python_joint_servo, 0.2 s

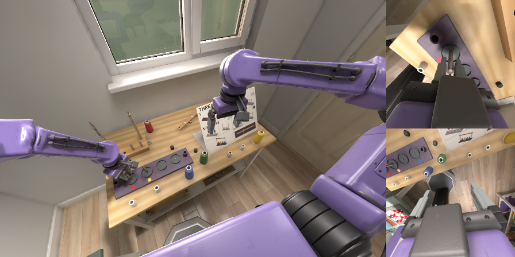R joints 157 56 44 122 -22 -105 84, 390 -231 344, 0 0 -100, 0 -100 0, 94. L joints 135 5 9 113 -16 -29 86, 450 204 83, 0 0 -100, 80 -60 0, 22. Torso joints 745. Base. Camera 124 -25 698, 62 -20 -76, -31 -95 0
right.servo_j([2.741, 0.975, 0.772, 2.135, -0.388, -1.824, 1.464])
right.gripper.move(0.094)
left.servo_j([2.355, 0.079, 0.162, 1.965, -0.282, -0.503, 1.494])
left.gripper.move(0.022)
torso.move(0.745)
base.move(0.000, 0.000, 0.000)

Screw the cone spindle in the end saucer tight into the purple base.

right.servo_j([2.741, 0.976, 0.772, 2.136, -0.388, -1.824, 1.463])
left.servo_j([2.366, 0.008, 0.125, 1.964, -0.106, -0.482, 1.751])
